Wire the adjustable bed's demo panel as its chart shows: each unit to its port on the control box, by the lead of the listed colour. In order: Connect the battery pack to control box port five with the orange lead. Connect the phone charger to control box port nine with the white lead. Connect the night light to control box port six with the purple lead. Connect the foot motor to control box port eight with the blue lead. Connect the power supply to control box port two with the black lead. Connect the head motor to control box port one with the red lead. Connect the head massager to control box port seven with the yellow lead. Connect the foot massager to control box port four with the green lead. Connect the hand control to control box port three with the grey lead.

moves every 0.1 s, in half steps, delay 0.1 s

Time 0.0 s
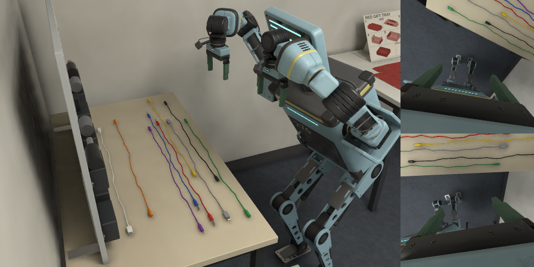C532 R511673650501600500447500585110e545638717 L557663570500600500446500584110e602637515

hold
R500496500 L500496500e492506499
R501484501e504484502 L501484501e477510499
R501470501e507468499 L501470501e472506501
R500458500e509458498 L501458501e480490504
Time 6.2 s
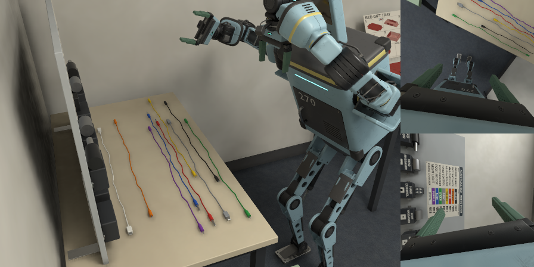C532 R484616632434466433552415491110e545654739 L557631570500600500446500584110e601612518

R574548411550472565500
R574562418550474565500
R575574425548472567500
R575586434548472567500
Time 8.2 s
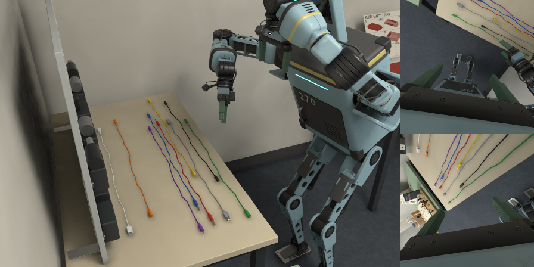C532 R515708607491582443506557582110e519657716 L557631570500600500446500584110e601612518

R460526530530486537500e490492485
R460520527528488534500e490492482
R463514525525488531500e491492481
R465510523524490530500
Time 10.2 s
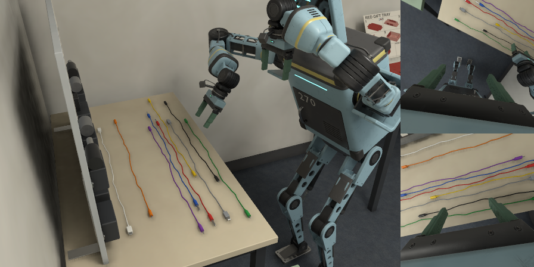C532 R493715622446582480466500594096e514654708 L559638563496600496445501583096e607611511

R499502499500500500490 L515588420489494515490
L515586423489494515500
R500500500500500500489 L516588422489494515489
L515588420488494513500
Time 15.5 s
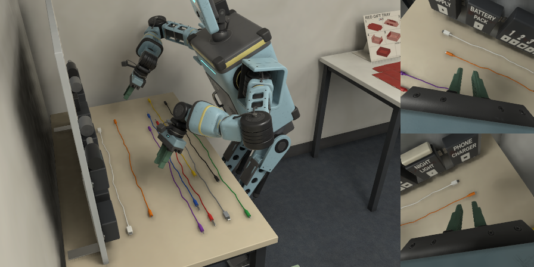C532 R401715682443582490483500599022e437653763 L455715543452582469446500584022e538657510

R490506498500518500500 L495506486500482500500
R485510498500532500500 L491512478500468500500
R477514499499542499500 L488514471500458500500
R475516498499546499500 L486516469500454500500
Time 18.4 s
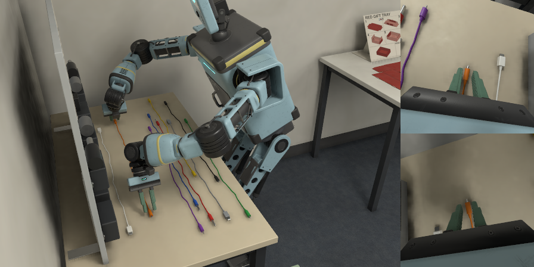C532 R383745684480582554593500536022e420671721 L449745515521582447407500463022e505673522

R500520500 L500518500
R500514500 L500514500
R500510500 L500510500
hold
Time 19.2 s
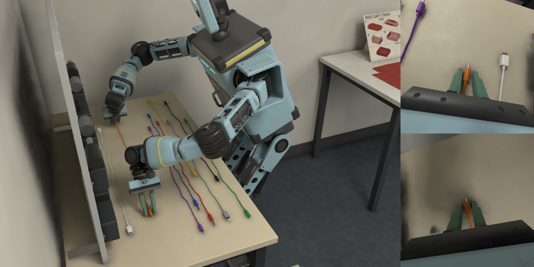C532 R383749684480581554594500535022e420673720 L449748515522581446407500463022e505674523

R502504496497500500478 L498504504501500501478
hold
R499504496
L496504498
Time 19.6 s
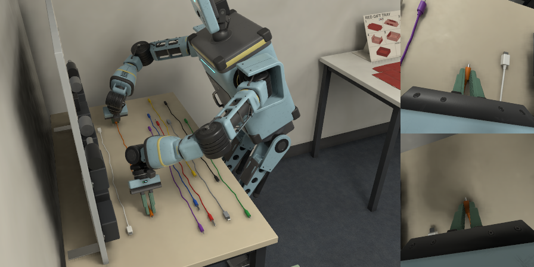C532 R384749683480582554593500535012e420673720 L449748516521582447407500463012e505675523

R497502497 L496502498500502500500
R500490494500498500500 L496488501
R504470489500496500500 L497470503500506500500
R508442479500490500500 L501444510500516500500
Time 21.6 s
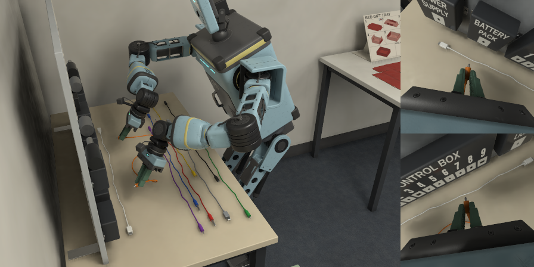C532 R408725602443582491483499599012e423659682 L437726529452582468445500584012e528660512

R459532435499472501500 L436524488501530501500
R454526458499484501500 L441520488501518501500
R458518473497492500500 L454514487500508500500
R468510485499496499500 L471510488
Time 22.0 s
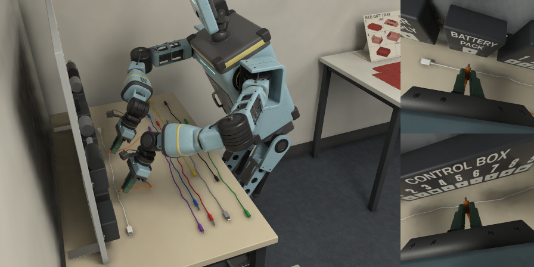C532 R400731589446582480465500594012e426664674 L423730526447582479462500593012e522661513

R481506493500498500500 L483504493499502501500
R490502498 L493502498
R497502500
L500500500
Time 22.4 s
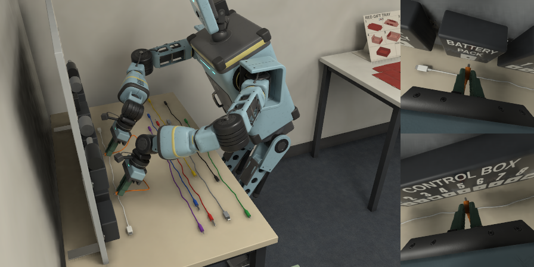C532 R397732587447582479464500593012e427665673 L420732525446582479464500593012e519662515

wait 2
R496500498 L497500497
R492500497 L493498495
R489502496501500501500 L492498494500498500500
R490502498 L491498492
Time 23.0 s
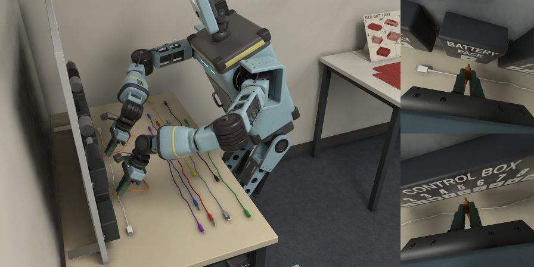C532 R396732587447582479464500593012e427666672 L420731524446582479464500593012e519662515

R492500497 L492500494
R490498495 L490500495
R490500495 L492500497
R492500497 L492500497
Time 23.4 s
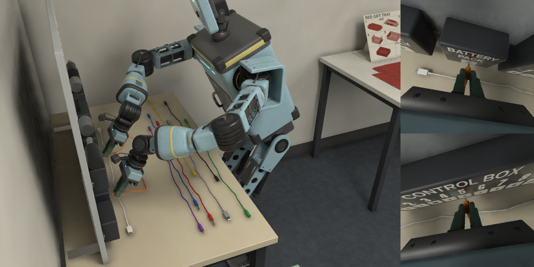C532 R394732586446582480464499593012e428666671 L418731523447582478463500593012e517662515

R490500498 L487500498
R488500495 L486500496
R485500495 L486500496
R483500493 L483500496
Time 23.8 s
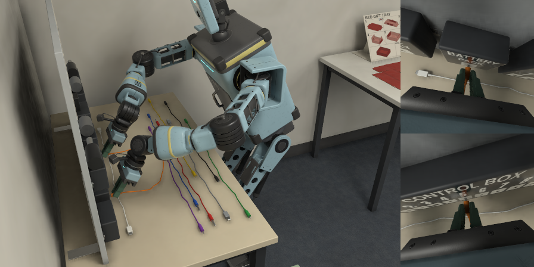C532 R393732585447582480464499593012e429666670 L417731522447582478462501593012e516662516

R481500493 L479500494
R478500493 L478500493
R475500493 L475500493
R476500491 L478500493
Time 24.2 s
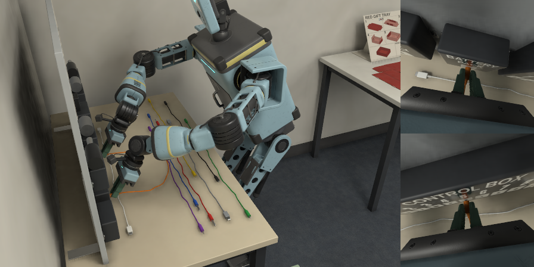C532 R391732585447583481464499593012e429667669 L415731522448583478462501593012e514662517

hold
hold
R485500495497498505511 L483500496498500504511
R490500498 L487500498
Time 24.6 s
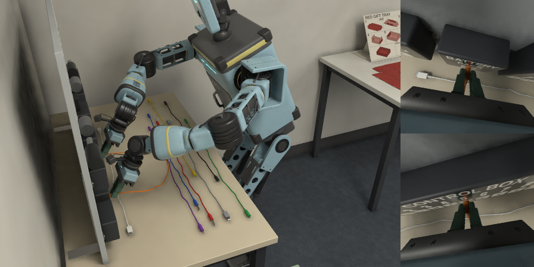C532 R391732585448583481464499593012e430667669 L415731522449583479463501593012e514662517

R494500500498500504500 L497502500
R497500500 L504506504
R499500501 L507504502
R504498504 L507498502
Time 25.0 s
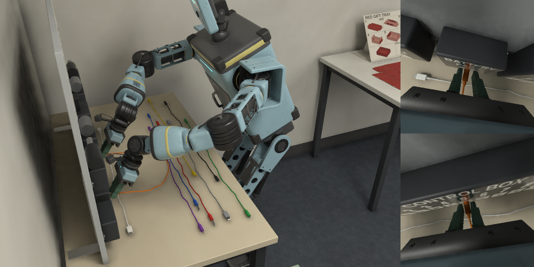C532 R391732585446582480464499593023e429666670 L414731522447582478463501593023e514662516

R513484512499504501500 L510494502
R527470524499510499500 L515488502
R545460545499524499500 L524480503
R560456567499538499500 L532476503501500501504
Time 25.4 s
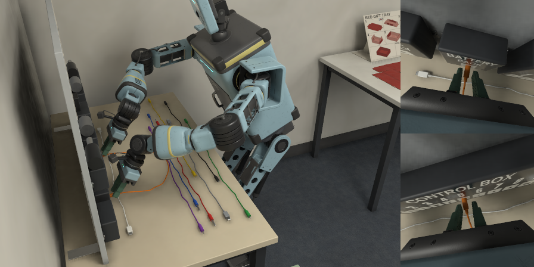C532 R394729587446582481467500594023e427664672 L417730522447582478463501593023e517661515

R562466579499546499500 L538476501e539482487
R556482584501550499500 L541478501500500500508
R546494585501550499500 L541482498
R541498586501550499500 L541488495500502500508
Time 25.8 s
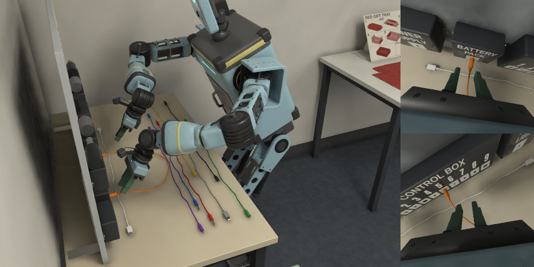C532 R407722604442582499498501600023e424658678 L425725523446581478463500593035e525658513

R538498589501552499500e491494524 L543490491
R538500589501552499500e495474518 L543496489500500503507
R535502591501552499500e496454520 L541506483498500504500
R534504590501550499500e497448521 L534516478497500505500
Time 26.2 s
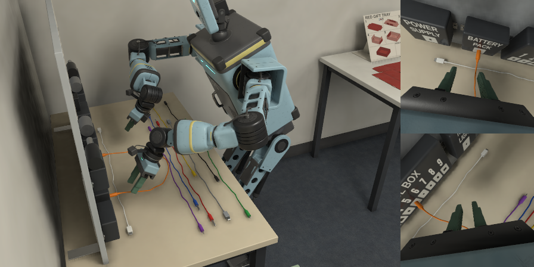C532 R415721623446582520535501594023e423656683 L434722521445581478463500593050e535658511

R534508590501552499500e499454520 L524524473498500507500
R536514589500552497500e497470524 L516528470498500507500
R534524584500552497500 L508532469498500507500
R532536578501552499500 L500532470497500508500
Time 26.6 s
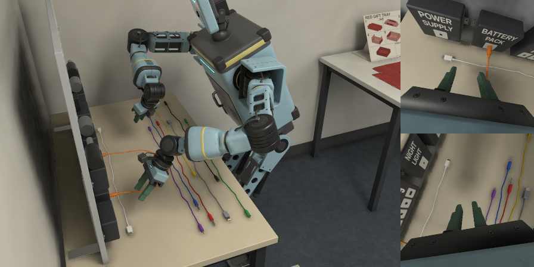C532 R423722642457582538567501574023e422647688 L440727516441578477463500593050e543660510

R530548573501550499500 L498534470497500508500
R523550562501544499500 L496532474497500505500
R514540543501532499500 L498522483498500504500
R508528525500520500500 L499512490
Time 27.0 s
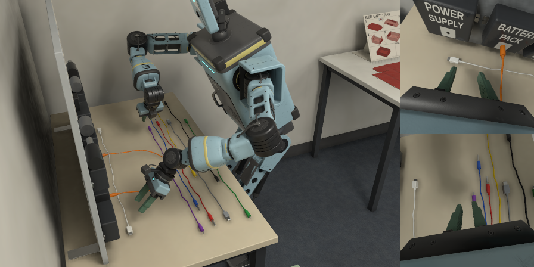C532 R429732658474582551589500545023e419654696 L440734509437574475463500593050e544663510

R505514512500510500500 L499506496
hold
hold
hold
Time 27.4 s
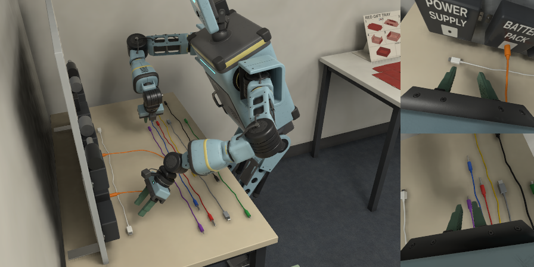C532 R430735662479582554593500536023e419656698 L440736508437573475464500593050e543664510

R498512504 L488506492
R496526511 L473514484
R493540517 L459522480
R493546517 L453522477
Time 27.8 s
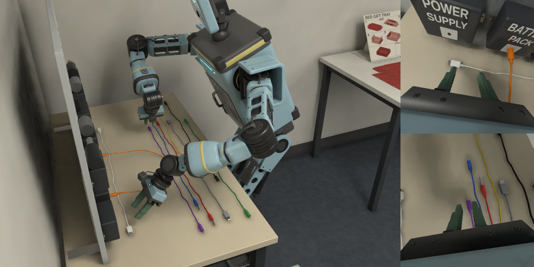C532 R429739663479582554593500536023e419658699 L436738506437573475463500593050e540665510

R496538511 L456520480
R498526507 L463520485
R499520501500498500500 L471520488
R496516498 L478518490
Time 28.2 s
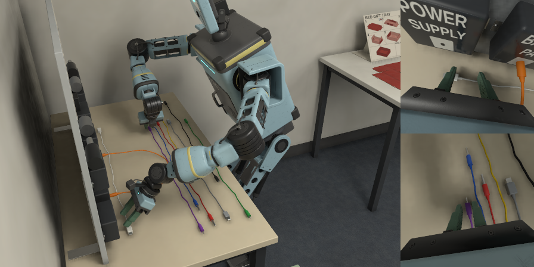C532 R429747666479582554593500537023e419663700 L426743502437573475463500593050e530667512

R490510495500494500500 L483518493
R483504493500490500500 L488520495
R472500487499484501500 L495514497
R464500481499480501500 L505508503e500498500
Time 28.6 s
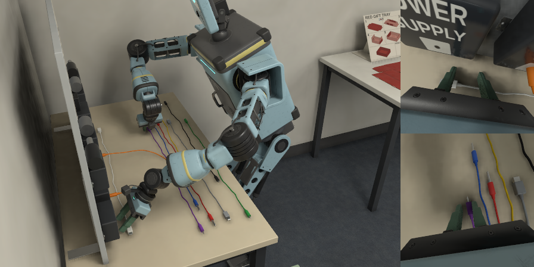C532 R426749664476582552591500542023e419664699 L423747500437573475464500593050e525669513

R462500481500478500500 L525504510
R460498479500478500500 L543502515
R459498478500478500500 L557502519
R462500478500478500500 L560502522
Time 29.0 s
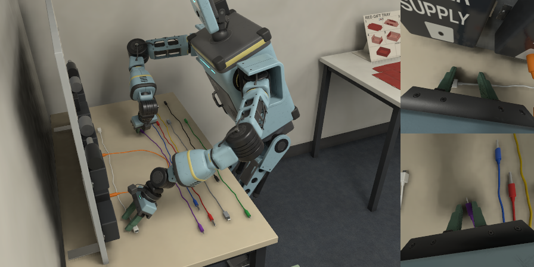C532 R417748660468582547583500556023e419662697 L430748503437573475464500593050e529669512

R463500476500476500500e501488489 L561502524
R465498478499478501500 L559502525
R474498483499484501500 L546502518
R482500489500490500500 L529500512
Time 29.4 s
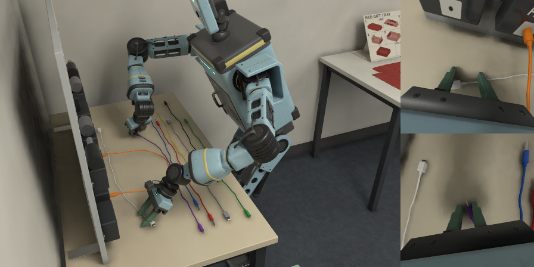C532 R410748655460582541572500569023e419660695 L442748508436573475463500593050e542670510

R490502495 L512502505
R496500498500498500500 L504502502
hold
hold
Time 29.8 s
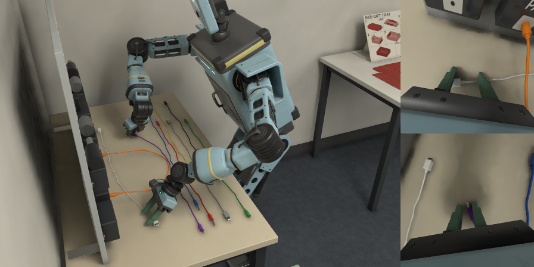C532 R408748654459582540570500572023e419660695 L445747509437573475464500593050e545669510

hold
hold
hold
R499496501500502500500 L506482500500494500500
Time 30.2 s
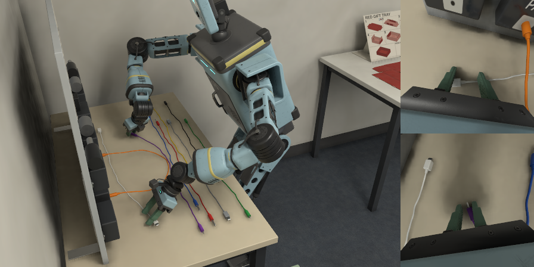C532 R408748654459582540570500572023e419660695 L445748509437573475464500593050e545669510

R494488502500504500500 L508460501501486499497
R490478506500506500500 L511444501503472497500
R485472510500506500513 L514446501506460495500e493480498
R481472512500508500500 L516460500506454495500
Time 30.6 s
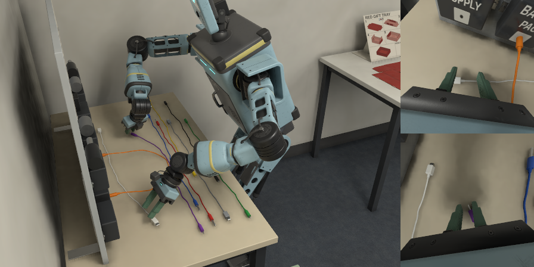C532 R406745655460582541572500569023e419658696 L447739509442575467450499586047e547667510

R478474511500510500529 L513474499506452495500
R475476511500510500500 L513486499506452495500
R474476513500510500519 L510488499506452495496
R474480513500510500500 L511490501505452493500
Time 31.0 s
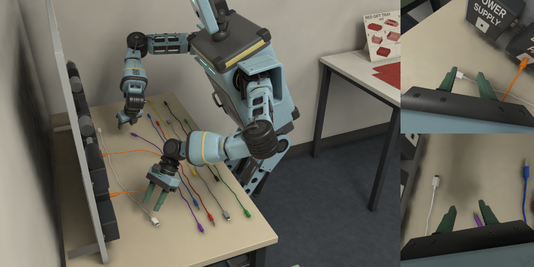C532 R401739657464582544577500564059e419655699 L450733509460578453422498563043e542666510

R471484512500512500518 L511490501503452495500
R469488514500512500500 L508494501504452496500
R468490512500512500504 L507496499504452496500e454498508
R468492512500512500500 L506500498503452497500
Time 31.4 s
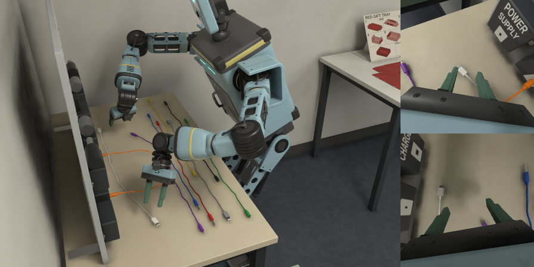C532 R395736660468582547582500557087e419653702 L453732509482581445405499530043e532666511

R467494514500514500500 L503502500501452499500
R467498514500514500500 L503506500500452500500
R467498511500512500500 L501506499500452500500
R467500511500512500500 L500508500500452500500
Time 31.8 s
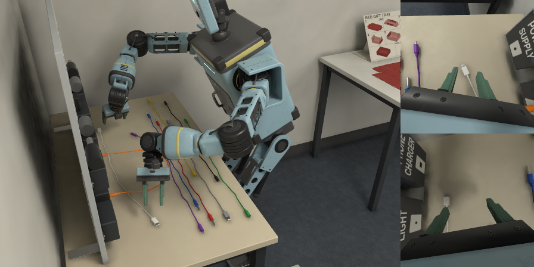C532 R387735663473582550588500548087e419654702 L453732509503582443400499494043e522667514

R467500511500512500500 L500506500500452500500
R468500509500512500500 L500506500499454499500
R470500508499512501500 L500506500500458497500
R478502506499508501500 L500504503500470500500
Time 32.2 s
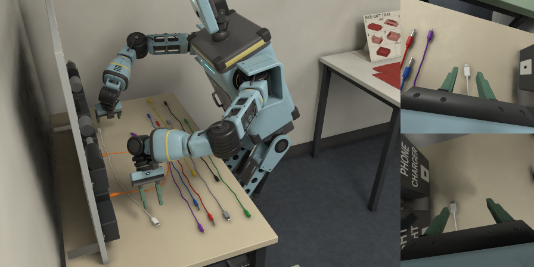C532 R380735665478582553592500539087e419656701 L454734509524582447409500459043e513670518

R487502503501504501500 L500502503500482500500
L500500500500492500500
hold
L500500500
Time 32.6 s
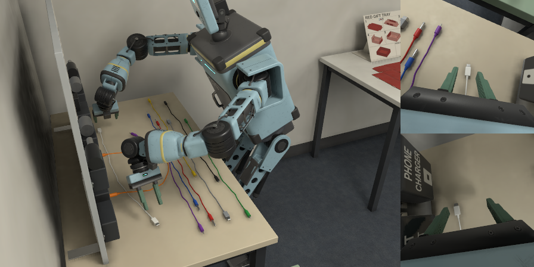C532 R378735666479582554593500537087e419657700 L453734509530582451415500448043e510671520

hold
R499502501500500500497 L500502500500500500497
R494512500 L502512496500498500497
R492524497500498500495 L502526493
R489538496500496500500 L502540490
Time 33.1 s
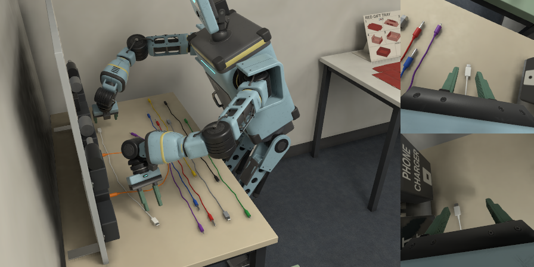C532 R377737666479582554593500537081e419658700 L454736509530582451415500447040e510672520

R488546495500496500500 L504546489500498500500
R489540496500496500500 L503538492
R495526497 L502526496
R499520499 L500520500
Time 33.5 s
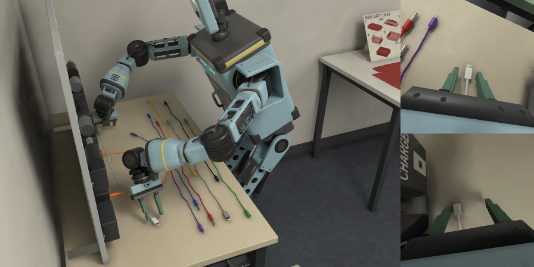C532 R375745665478582553592500539081e419664697 L454744507531582451415500447040e509675521

R500520500 L500520500
R499516501 L501516499
R499510501 L500510500
L500504500
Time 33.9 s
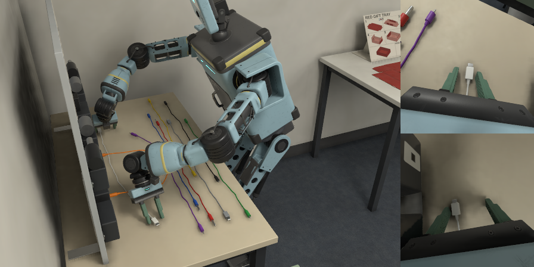C532 R375749665477582553592500539081e420666695 L454748507531582451415500447040e509677521

hold
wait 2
R500504500499500501460 L501504499501500501460
R500504500499500501460
R500504500500500500460
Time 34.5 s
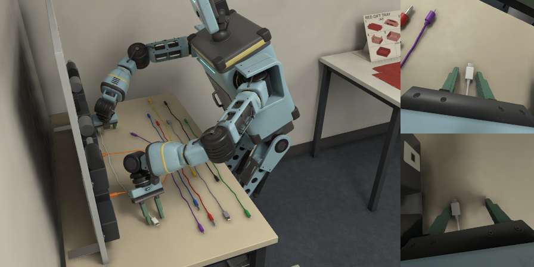C532 R375749665478582553592499539074e420666695 L454748507531582451415500447039e509677521

R494504500499500501460
R494504500499500501460
R494504500499500501462
L500504497
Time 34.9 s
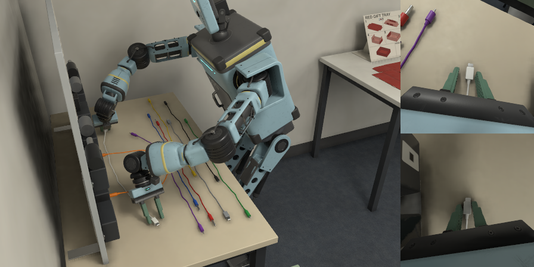C532 R375749665478582553592499539017e420667695 L455748507531582452415500447030e509677521

hold
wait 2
R500502500 L500502497
R510492505501498501500 L508494501
R522478510500496500500 L521482506500502500500
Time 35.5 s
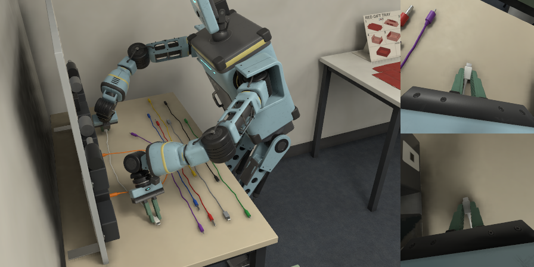C532 R375749665478582553592500539016e420666695 L455748507531582452415500447016e509677521

R541456517500496500500 L536462514500504500500e532474479
R559444525500496500500 L551450522500504500500
R573446531500496500500e497444556 L564450527500504500500
R584454535e501450558 L573458529500504497500
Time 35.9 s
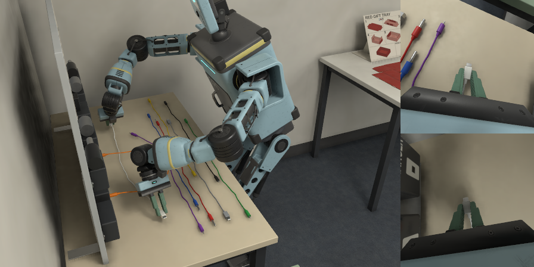C532 R383741668475582552590501543016e418658704 L462741509529582451414499449016e517673517

R598458539e504458555 L580460530500506497500
R605464543 L587464532500506500500
R609476545501504499500 L591474534500504500500
R609482545501506499500 L591480534
